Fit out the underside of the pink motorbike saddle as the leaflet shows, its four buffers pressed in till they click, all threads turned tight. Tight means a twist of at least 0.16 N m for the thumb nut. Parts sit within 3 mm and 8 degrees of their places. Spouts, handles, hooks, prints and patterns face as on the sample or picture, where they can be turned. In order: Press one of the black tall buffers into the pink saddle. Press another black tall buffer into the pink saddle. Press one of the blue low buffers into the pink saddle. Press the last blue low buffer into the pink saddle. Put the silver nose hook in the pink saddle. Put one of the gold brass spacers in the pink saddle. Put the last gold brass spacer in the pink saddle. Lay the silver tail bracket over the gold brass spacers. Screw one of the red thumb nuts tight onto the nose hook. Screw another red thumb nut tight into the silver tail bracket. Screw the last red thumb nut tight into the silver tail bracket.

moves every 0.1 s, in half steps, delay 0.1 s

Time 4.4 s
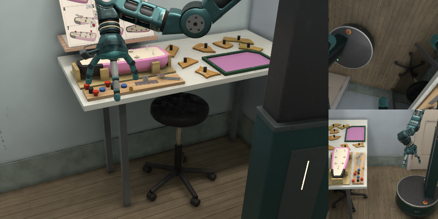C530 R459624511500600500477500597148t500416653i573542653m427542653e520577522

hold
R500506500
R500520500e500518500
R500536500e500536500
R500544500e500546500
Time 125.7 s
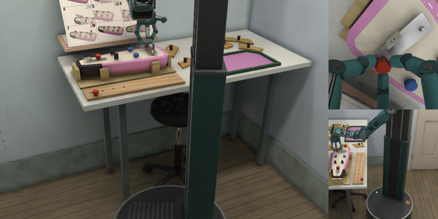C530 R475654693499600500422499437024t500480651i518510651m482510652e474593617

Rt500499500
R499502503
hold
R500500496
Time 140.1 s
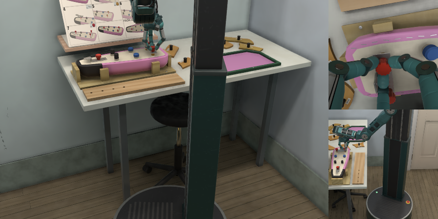C530 R483654675500600500404500526018t500483651i515509651m484509651e477596614

R500496500500458500500t500499499i501501499m499501499
R498498501500422500500t500499499i501501499m499501499
R497500499500406500500
R501500497500408500500i500500499
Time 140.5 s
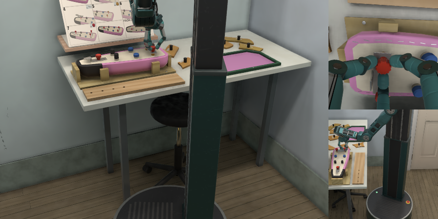C530 R483653675500600500400500497024t500480652i517510652m482510652e477599610

R508500494502442499500
R515500495502480499500
R523502502m501499499
R523502511m504498499
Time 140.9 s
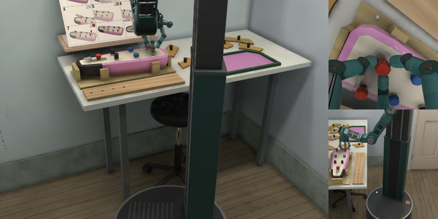C530 R485653674500600500411500455026t500480651i517510651m479512652e479604601

R492502520m506497498
R459502520m507496498
R458500510m505497498
R479500493m501499500
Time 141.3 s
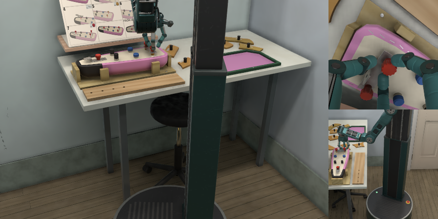C530 R483653677501600500411500455027t500480651i521512652m482510651e478602605

R493502463i494497499m499501500
R504502445
R519504466t500505498
R532504506t500509497i500500499
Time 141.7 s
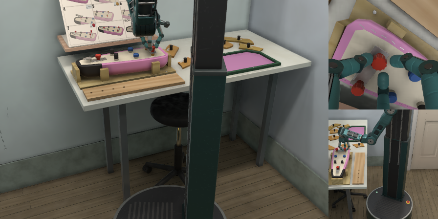C530 R482653672501600501411501455028t500473653i517510651m483510651e478605599

R538500528t500506498i501501500
R531502532t500502499
R495504531t500499500m507496498
R455502527t500498501m509495498
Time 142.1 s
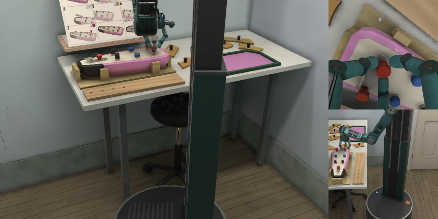C530 R487653675500600501411500455027t500482650i517510651m476514653e480603602

R453498510m504497499
R474500488i494497499m501500500
R492502457i494497498
R504502440498500501500
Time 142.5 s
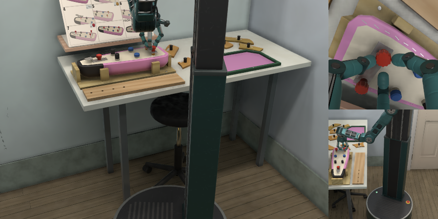C530 R481653677501600500411501455026t500478652i520511652m484509651e477602605

R523506464t500506498i499499499
R534506506t500511496
R539500530t500507497i501501500
R531500532t500502499
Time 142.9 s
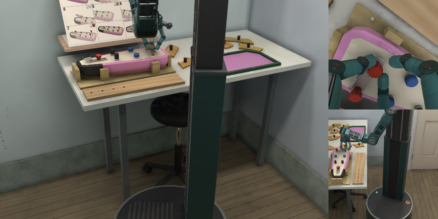C530 R484653672500600500411500455025t500480651i517510651m480511652e479605600

R495504531t500499501
R455502527t500498501m508495497
R453498510t500498501
R476500487i495497499m501500499
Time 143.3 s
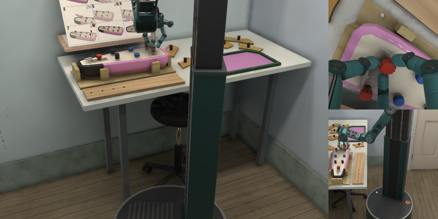C530 R483654678500600499411500455027t500481651i522513652m482511651e478601605

R493502459i494497499m499500501
R504502440
R523504464t500506498i499499500
R534504506t500511497
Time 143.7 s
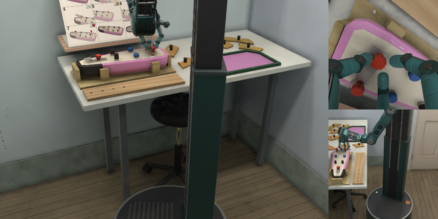C530 R481653672501600501411501455029t500472654i517510651m482510651e478605599

R537500531t500506498
R531502532t500501499m503498498
R495504531t500499500m507496497
R455502527m508495497
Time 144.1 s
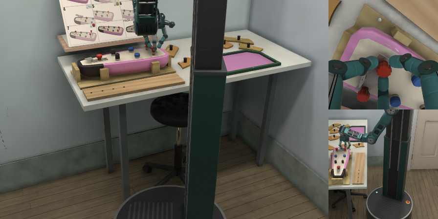C530 R487653675500600500411500455026t500482650i517510651m476514653e480603603

R453498510
R474498488m501500500
R493502459i494497497
R504502440
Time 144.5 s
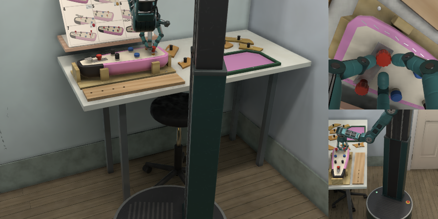C530 R481653677500600500411500455026t500478652i520511652m484509651e477602605

R521504465i498499499m499501500
R532504506t500510497i501500501
R539500530t500507498
R532500533t500503499
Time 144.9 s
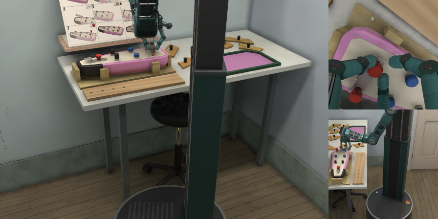C530 R484654672500600500411500455025t500480651i517510651m480511652e479605600

R495504531t500499500m507496498
R455502527m509495498
R455498509m504498499
R475498490i495497498m501500500
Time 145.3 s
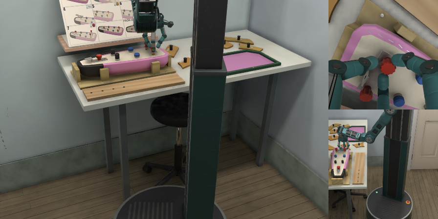C530 R483654678500600499411500455027t500481651i522513653m482510651e478601605

R493502459i494497497
R502502441m499501500
R512504470i498499499
R513504514t500511497i500500501
